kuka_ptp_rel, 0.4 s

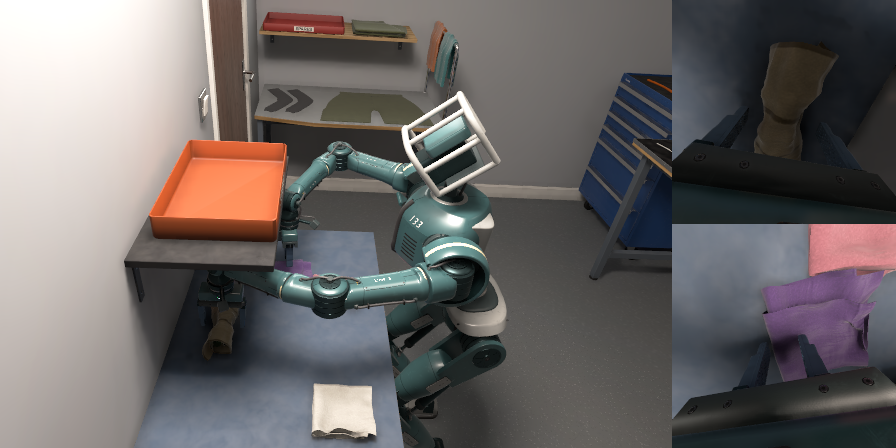R joints 92 36 -98 97 -85 77 -129, 471 -118 33, -2 13 -99, -16 98 13, 40. L joints 89 17 -90 45 -92 87 -61, 632 177 43, 3 1 -100, 100 0 3, 95. Torso joints 253. Base. Camera 397 1139 1028, -5 -83 -56, -100 2 6

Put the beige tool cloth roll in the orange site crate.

R: PTP_REL {A1 -0.86, A2 -0.24, A3 -1.39, A4 -0.28, A5 -0.85, A6 -1.78, A7 -0.10}
L: PTP_REL {A1 -2.43, A2 -1.60, A3 -0.47, A4 -3.43, A5 -0.04, A6 -1.33, A7 -1.81}
